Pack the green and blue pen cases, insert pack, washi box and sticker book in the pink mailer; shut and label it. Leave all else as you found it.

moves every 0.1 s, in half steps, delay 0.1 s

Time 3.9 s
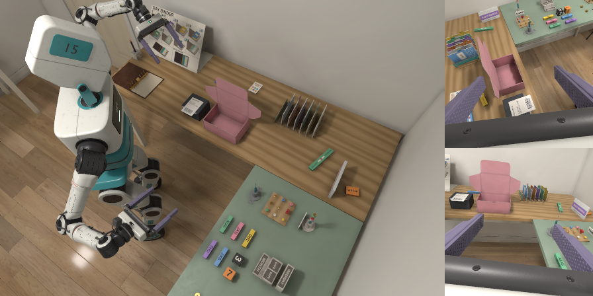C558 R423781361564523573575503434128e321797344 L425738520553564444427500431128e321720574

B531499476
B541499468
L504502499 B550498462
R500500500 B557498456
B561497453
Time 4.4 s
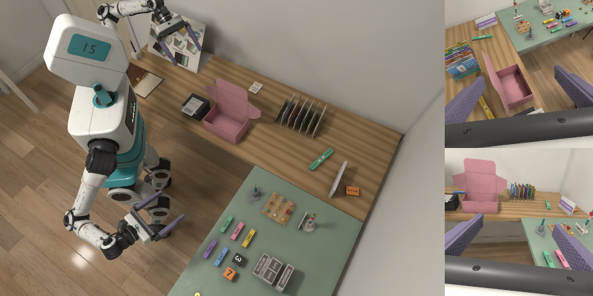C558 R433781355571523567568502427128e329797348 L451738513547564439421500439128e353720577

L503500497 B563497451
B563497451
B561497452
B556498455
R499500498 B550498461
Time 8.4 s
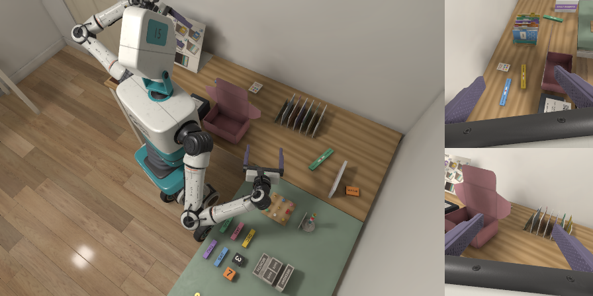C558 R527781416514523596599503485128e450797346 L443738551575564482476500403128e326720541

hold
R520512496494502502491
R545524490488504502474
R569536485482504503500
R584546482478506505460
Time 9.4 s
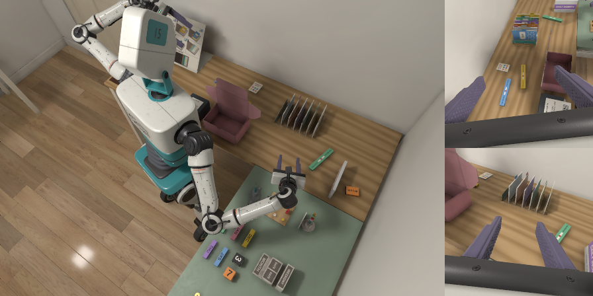C558 R557797410519548586597503477064e474788339 L443738551575564482476500403128e326720541

R598548480478512503500
R599544482480512504500
R602538483484514503500
R605530482488516502500
R605522480488518502500
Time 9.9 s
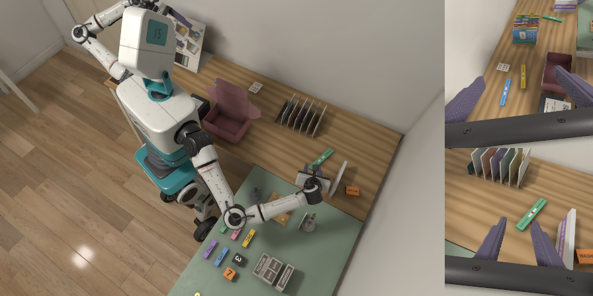C558 R584809404524563573595502467046e495777340 L443738551575564482476500403128e326720541

R592512480486518502500
R578508480487516504500
R567506479487516504500
R556504478487514504500
R543502482489510504500
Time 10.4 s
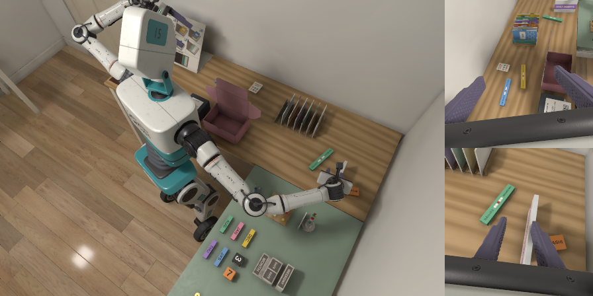C558 R608813399531573561589501454046e513764347 L443738551575564482476500403128e326720541

R524500490492506502500
hold
hold
hold
R504516507
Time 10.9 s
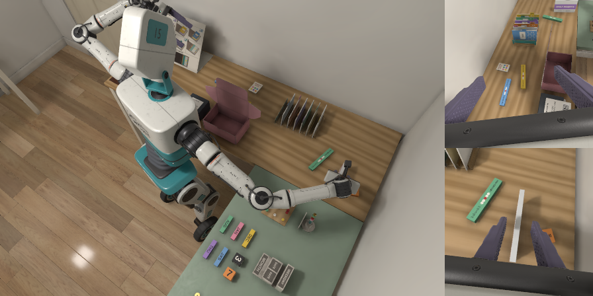C558 R614814396532577555587500450046e517762351 L443738551574564482476500403128e326720541

R509534514501502497500
R513550521
R515558522
R513550521
R509536514
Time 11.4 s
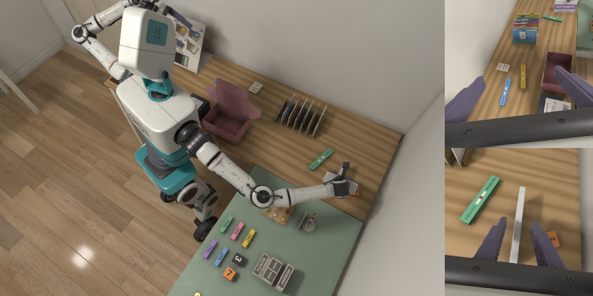C558 R616824400533576556586500449046e519768356 L443738551574564482476500403128e326720541

R507526508
R504520507
R501512504
hold
hold
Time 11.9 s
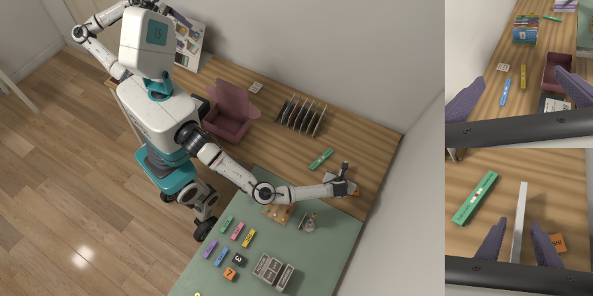C558 R618831403533576556586500449046e521771360 L443738551574564482476500403128e326720541

R500498500500500500460
R502500499500500500460
R500500500500500500460
R500500500500500500467
hold
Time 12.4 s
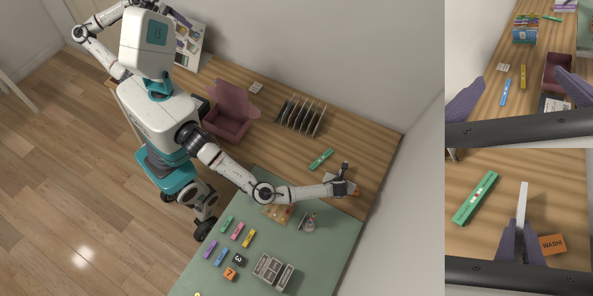C558 R618831403533576555586500449012e521772360 L443738551574564482476500403128e326720541

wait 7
R500498500
hold
hold
L499502503
L497512509500504500500e499496498
L494530521498508501500e501488496
L490546535499508503500e502482493
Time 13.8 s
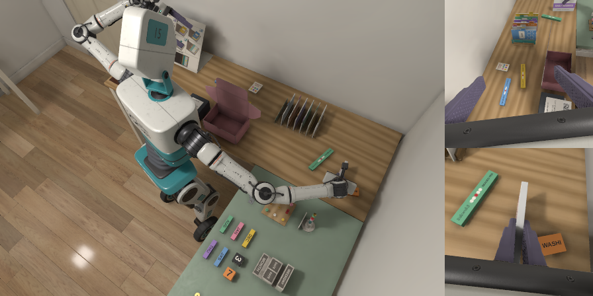C558 R618831403533576555586500449012e521771361 L442740552574564480474500403128e326720541

L485554545500508500500e501480491
L481552546502506499500e501478491
L482542537502504499500e502482493
L490524520e503488497
L496508508
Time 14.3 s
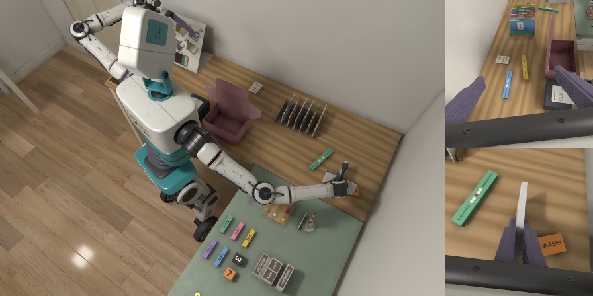C558 R618831403533576555586500449012e521771361 L438753563573564475468500405128e326715539

hold
hold
hold
R499474496
R494448494500498500500
R481434493501488497500
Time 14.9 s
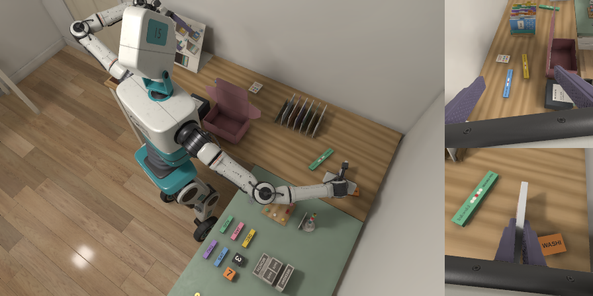C558 R618829403533576555586500449012e521770360 L438753563573564476468500405128e326715539

R468434493502476493500
R462444493501468489500
R459456496501466489500
R459460496501464491500
R461462496501464491500
